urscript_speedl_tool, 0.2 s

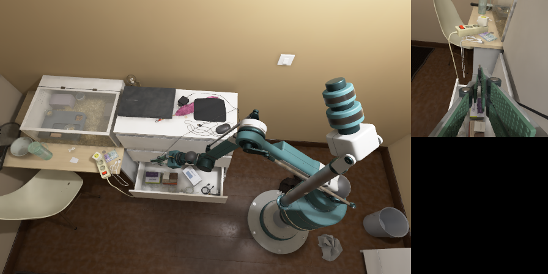R -328 1659 600, -85 52 8, 5 -7 100, 6. Camera 2437, 1 90 43, 100 -1 0

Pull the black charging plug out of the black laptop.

speedl(in_tool([-0.221, -0.014, 0.091, 0.01, -0.09, 0.00]), a=5)
rq_move(255)
